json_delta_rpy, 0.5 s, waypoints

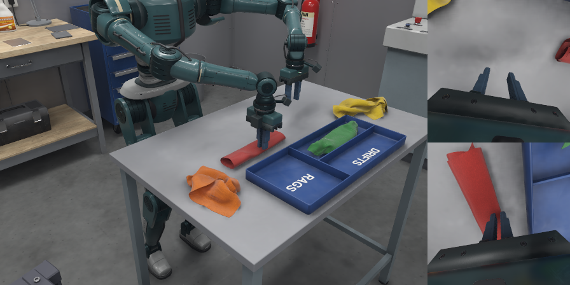R 547 7 34, 0 1 -100, 100 0 0, 9. L 444 283 82, 1 0 -100, -2 -100 0, 38. Base. Camera 1268 -837 665, -65 57 -49, 67 75 -2

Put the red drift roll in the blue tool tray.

{"right": {"position": {"x": -5.2, "y": -16.3, "z": 30.4}, "rotation": {"roll": 0.0, "pitch": -0.1, "yaw": 0.3}, "grip": 0.28}, "left": {"position": {"x": 10.9, "y": -26.7, "z": 0.0}, "rotation": {"roll": -0.2, "pitch": -0.4, "yaw": -14.7}, "grip": 0.44}, "base": {"forward": 0.1, "left": -0.2, "turn_left": 0.0}}
